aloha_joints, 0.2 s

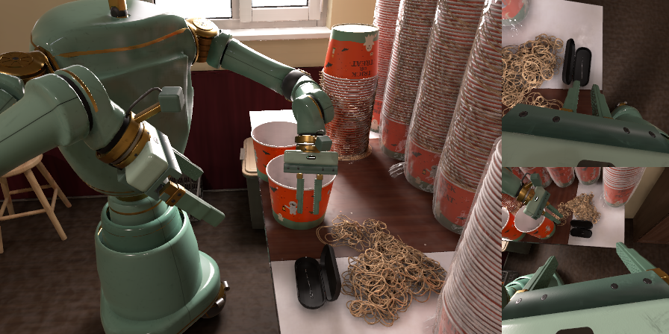R joints 86 49 -50 95 -112 94 132, 598 -201 324, 32 59 -74, 88 -47 0, 110. L joints 76 29 -64 90 -136 82 -25, 612 65 146, 30 -44 -85, -82 -58 1, 22. Torso joints 237. Camera 948 -479 632, -58 63 -52, 75 67 -2
[1.322, 0.506, -1.119, 1.577, -2.376, 1.430, -0.428, 0.20, 1.500, 0.862, -0.874, 1.655, -1.963, 1.633, 2.299, 1.00, 0.237]

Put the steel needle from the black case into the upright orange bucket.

[1.293, 0.414, -1.151, 1.428, -2.404, 1.361, -0.444, 0.20, 1.500, 0.862, -0.874, 1.655, -1.962, 1.633, 2.298, 1.00, 0.237]
